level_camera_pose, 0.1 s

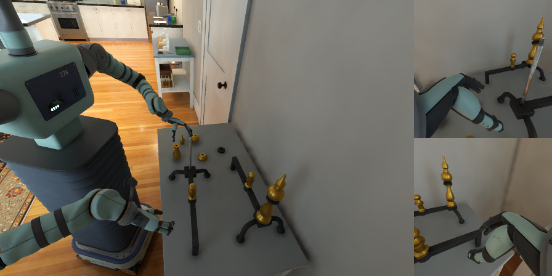R -98 602 297, 43 77 48, 75 0 -67, 44, tips 13 11 105, 18 67 106, 3 68 106. L -85 602 706, 20 76 -61, -95 0 -31, 73, tips 13 3 105, 18 -82 106, 3 -82 106. Base. Camera 1552, 4 64 77, 100 -6 0
R475650324543577548575500433044t500500500i500500500m500500500 L479650426520576439405500469073t500500500i500500500m500500500 B500500500

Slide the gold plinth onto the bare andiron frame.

R476651324543577548575500433044 L479650426520577439405500469072 B502521468
